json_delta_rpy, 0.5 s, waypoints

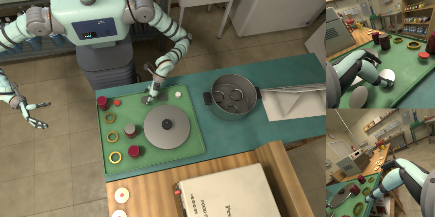R 461 -260 191, 14 95 -28, 99 -14 0, 81, tips 13 -10 103, 18 89 104, 3 90 105. L 399 179 60, -4 -50 -87, -99 15 -5, 40, tips 13 -4 105, 13 -75 106, 5 -37 62. Base. Camera 896 135 1085, -38 11 -92, 20 98 3

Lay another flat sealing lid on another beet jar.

{"right": {"position": {"x": 0.2, "y": -0.7, "z": -0.2}, "rotation": {"roll": 0.1, "pitch": -0.5, "yaw": 0.7}, "thumb": {"thumb_x": -0.1, "thumb_y": 0.1, "thumb_z": 0.0}, "index": {"index_x": 0.1, "index_y": -0.1, "index_z": 0.0}, "middle": {"middle_x": 0.0, "middle_y": -0.1, "middle_z": 0.0}}, "left": {"position": {"x": 0.3, "y": -0.1, "z": -0.1}, "grip": 0.50, "thumb": {"thumb_x": 0.1, "thumb_y": 0.6, "thumb_z": -0.9}, "index": {"index_x": 0.1, "index_y": -0.4, "index_z": -0.9}, "middle": {"middle_x": 0.0, "middle_y": 0.0, "middle_z": 0.8}}, "base": {"forward": 0.0, "left": -0.2, "turn_left": 0.0}}
